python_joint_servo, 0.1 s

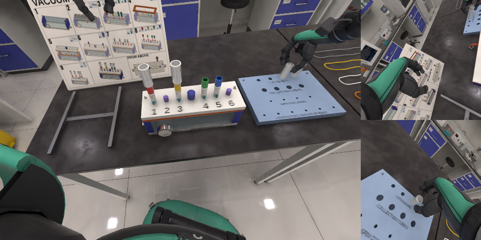R joints 100 42 -92 72 92 -51 -4, 679 -189 895, 0 -1 -100, 84 54 -1, 33, tips 14 23 125, 24 70 125, 6 70 125, -10 40 66, -22 39 60. L joints 138 80 -103 104 99 -75 5, 507 351 1087, 0 0 -100, -94 34 0, 36, tips 15 -21 124, 24 -72 125, 7 -73 125, -10 -40 66, -22 -39 59. Torso joints 196. Base. Head 17 46. Camera 154 24 1230, 52 21 -83, 29 -96 -5
right.servo_j([1.743, 0.729, -1.605, 1.248, 1.607, -0.891, -0.063])
right.gripper.move(0.033)
right.move_thumb(0.014, 0.023, 0.125)
right.move_index(0.024, 0.070, 0.125)
right.move_middle(0.006, 0.070, 0.125)
right.move_ring(-0.010, 0.040, 0.066)
right.move_little(-0.022, 0.039, 0.060)
left.servo_j([2.412, 1.402, -1.789, 1.813, 1.730, -1.311, 0.088])
left.gripper.move(0.036)
left.move_thumb(0.015, -0.021, 0.124)
left.move_index(0.024, -0.072, 0.125)
left.move_middle(0.007, -0.073, 0.125)
left.move_ring(-0.010, -0.040, 0.066)
left.move_little(-0.022, -0.039, 0.059)
torso.move(0.196)
base.move(0.000, 0.000, 0.000)
head.move(0.300, 0.800)

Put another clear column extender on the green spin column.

right.servo_j([1.740, 0.731, -1.605, 1.251, 1.603, -0.885, -0.061])
right.move_thumb(0.015, 0.022, 0.125)
right.move_index(0.024, 0.071, 0.126)
right.move_middle(0.006, 0.071, 0.125)
right.move_little(-0.021, 0.039, 0.059)
left.move_little(-0.021, -0.040, 0.059)
